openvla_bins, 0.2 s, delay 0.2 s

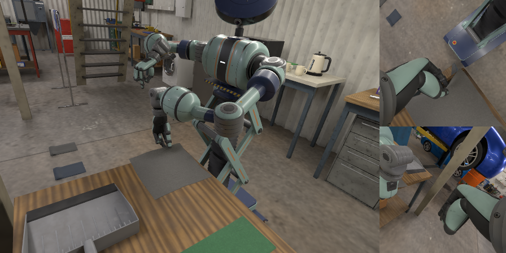R -223 -192 1022, -20 92 34, -62 15 -77, 0, tips 21 44 80, 18 48 125, 6 44 74, -10 40 66. L -90 82 908, 34 91 -23, 43 -37 -82, 5, tips 15 -37 125, 24 -56 126, 6 -57 126, -10 -40 67. Camera 1379, 9 -88 -46

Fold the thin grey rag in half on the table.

128 128 128 128 128 128 0 128 128 128 128 128 128 128 128 128 128 128 128 128 128 128 128 128 128 0 128 127 128 128 130 128 128 130 128 128 128 128
